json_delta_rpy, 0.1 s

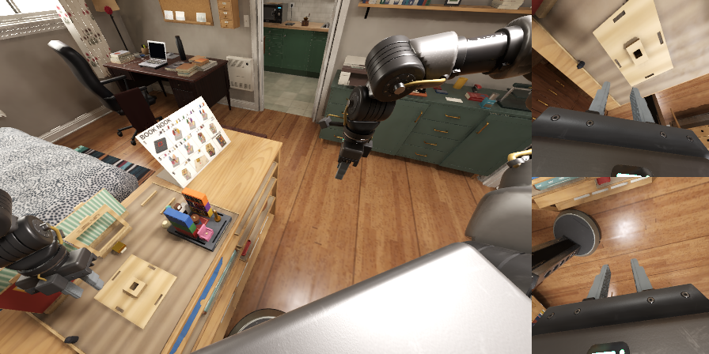R 421 -359 321, 0 0 -100, 76 -65 0, 37. L 366 380 175, -22 -2 -98, 7 -100 0, 37. Base. Head -18 48. Camera 125 -24 719, 63 -21 -74, -31 -95 0

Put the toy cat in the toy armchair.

{"left": {"position": {"x": -9.2, "y": 17.1, "z": -9.7}, "rotation": {"roll": 0.0, "pitch": -0.8, "yaw": 8.4}}}
